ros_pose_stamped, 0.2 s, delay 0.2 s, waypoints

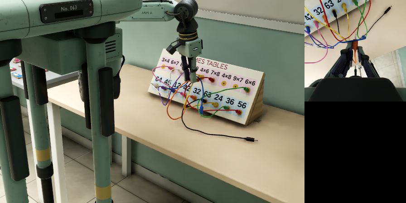R 603 -83 212, 16 -7 -98, -42 -91 0, 13. Base. Camera -420 -721 636, 71 57 -40, 64 -77 3
pose: {position: {x: 0.6027, y: -0.0829, z: 0.2124}, orientation: {x: 0.972, y: -0.216, z: 0.089, w: 0.018}}
gripper: {position: 0.0128}
base: {forward: 0.0000, left: 0.0000, turn_left: 0.000}

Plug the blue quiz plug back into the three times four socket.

pose: {position: {x: 0.5984, y: -0.0819, z: 0.2121}, orientation: {x: 0.972, y: -0.217, z: 0.088, w: 0.018}}
gripper: {position: 0.0000}
base: {forward: -0.0001, left: -0.0003, turn_left: 0.000}
